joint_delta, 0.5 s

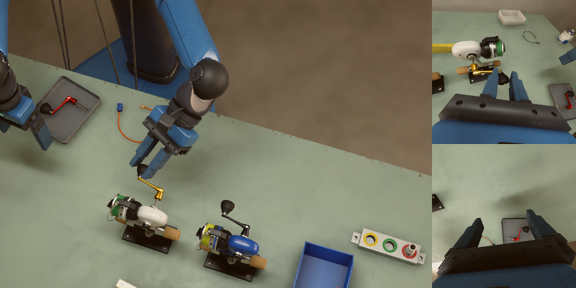R joints -35 23 84 0 -101 -140, 500 77 132, 8 6 -99, -8 -99 -7, 94. L joints 41 -5 106 51 -78 115, 487 342 147, 73 -37 -57, -42 -91 5, 26. Torso joints 806. Camera 899 707 1343, -38 -19 -90, -37 93 -4

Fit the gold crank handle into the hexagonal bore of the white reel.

R500501497500501500500 L486517481497515505490
